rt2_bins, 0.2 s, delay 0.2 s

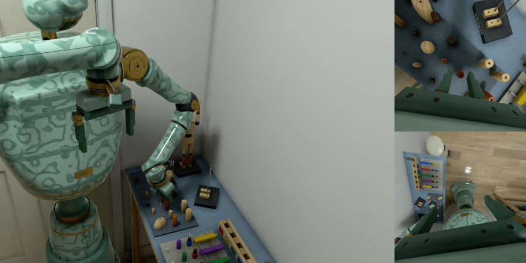R 348 -18 645, 0 1 -100, 0 -100 -1, 110. L 105 362 83, -5 38 -92, 99 14 0, 33. Base. Camera 965 -336 1080, -61 60 -51, 67 74 7

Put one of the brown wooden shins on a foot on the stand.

0 128 128 128 128 128 128 0 128 128 121 128 128 128 177 128 128 128
